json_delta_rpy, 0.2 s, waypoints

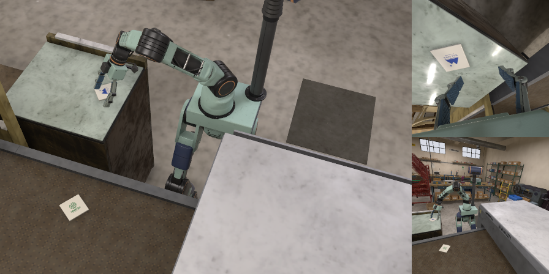R 94 -478 67, 33 -33 -89, 70 71 0, 99. Camera 1256 268 1589, -58 -14 -80, -30 95 5

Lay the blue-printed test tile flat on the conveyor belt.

{"arm": {"position": {"x": -50.5, "y": -6.4, "z": -8.0}, "rotation": {"roll": 1.8, "pitch": 1.8, "yaw": -2.0}}}
